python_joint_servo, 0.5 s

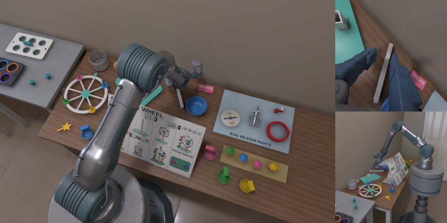R joints 11 52 101 93 19 47, 693 -43 83, 49 23 -84, 55 -83 8, 36. Torso joints 248. Base. Camera 41 -287 1161, 39 19 -90, 37 -93 -3
arm.servo_j([0.184, 0.910, 1.767, 1.615, 0.324, 0.817])
arm.gripper.move(0.036)
torso.move(0.248)
base.move(0.000, 0.000, 0.000)

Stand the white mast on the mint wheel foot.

arm.servo_j([0.226, 0.950, 1.705, 1.464, 0.406, 0.979])
